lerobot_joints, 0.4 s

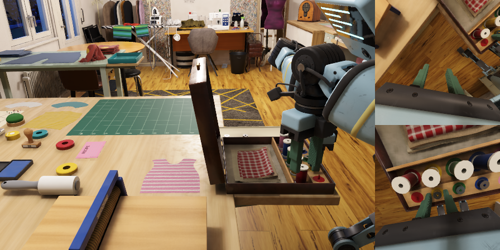R joints 148 2 -96 108 111 -79 103, 350 67 43, 1 -1 -100, 1 -100 1, 29. L joints 150 56 -84 105 113 -112 -3, 455 300 182, 0 -1 -100, -84 -54 0, 42. Torso joints 294. Base. Camera 652 885 523, 7 -91 -40, -100 -6 -3
{"right_j1.pos": 148.2, "right_j2.pos": 1.6, "right_j3.pos": -95.6, "right_j4.pos": 108.1, "right_j5.pos": 111.2, "right_j6.pos": -79.4, "right_j7.pos": 102.8, "right_grip.pos": 27, "left_j1.pos": 150.1, "left_j2.pos": 56.4, "left_j3.pos": -83.7, "left_j4.pos": 105.3, "left_j5.pos": 112.8, "left_j6.pos": -112.0, "left_j7.pos": -3.2, "left_grip.pos": 38, "t1.pos": 294.1, "forward.pos": 0.0, "left.pos": 0.0, "turn_left.pos": 0.0}

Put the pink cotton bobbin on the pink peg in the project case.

{"right_j1.pos": 149.7, "right_j2.pos": 4.0, "right_j3.pos": -91.5, "right_j4.pos": 106.4, "right_j5.pos": 114.5, "right_j6.pos": -83.9, "right_j7.pos": 96.4, "right_grip.pos": 27, "left_j1.pos": 150.1, "left_j2.pos": 56.3, "left_j3.pos": -83.7, "left_j4.pos": 105.2, "left_j5.pos": 112.8, "left_j6.pos": -112.0, "left_j7.pos": -3.2, "left_grip.pos": 38, "t1.pos": 294.1, "forward.pos": -0.1, "left.pos": -0.1, "turn_left.pos": 0.0}
